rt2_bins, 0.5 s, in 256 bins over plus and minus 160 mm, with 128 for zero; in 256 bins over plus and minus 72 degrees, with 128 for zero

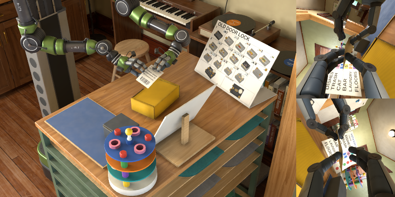R 594 18 195, 100 5 1, 1 -26 97, 18, tips 0 -19 145, 12 15 147, -12 16 147. L 627 72 187, 13 -99 0, -26 -3 -97, 0, tips 0 5 145, 12 -7 146, -12 -8 146. Base. Camera 1597 -1097 1160, -53 60 -60, 77 64 -4

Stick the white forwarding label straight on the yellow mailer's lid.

0 126 126 128 128 128 128 221 128 128 128 128 128 128 128 128 128 128 128 128 128 128 128 255 128 128 128 128 128 128 128 128 128 128 128 128
